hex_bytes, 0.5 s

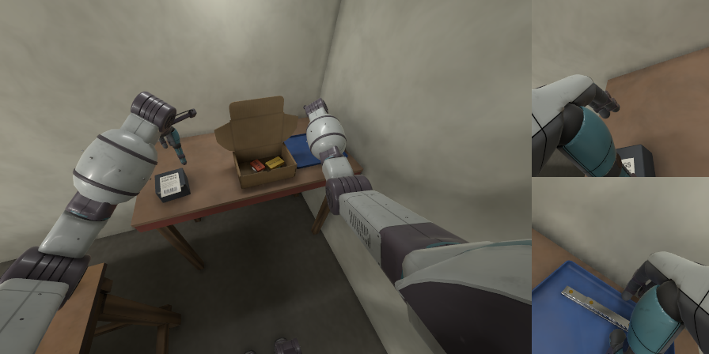R 345 621 831, 6 100 2, 94 -6 33, 37, tips 24 24 134, 21 108 155, 9 54 93. L -362 470 556, 0 100 0, 67 0 -75, 119, tips 21 14 152, 30 -130 154, 6 -130 154. Base. Camera 664, 0 75 67, 100 0 0

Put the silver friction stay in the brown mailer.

7FD8347FC800800800C6B8028188078117CE8008008007F3800800800800800800000800800800800800800800800800800800800
